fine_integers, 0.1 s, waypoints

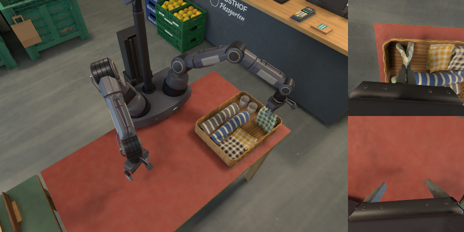R 442 -345 193, 0 0 -100, 34 -94 0, 110. L 577 456 130, 0 -10 -99, -2 -99 10, 3. Base. Camera 907 -464 1216, -48 34 -80, 59 81 -1
44227,-34547,19295,30897,5410,3,11000,57681,45577,13032,30392,-357,-32,295,0,0,0

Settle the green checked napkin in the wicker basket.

44284,-34562,19221,30914,5408,81,11000,57625,43717,16087,30275,-299,-55,394,30,36,-1
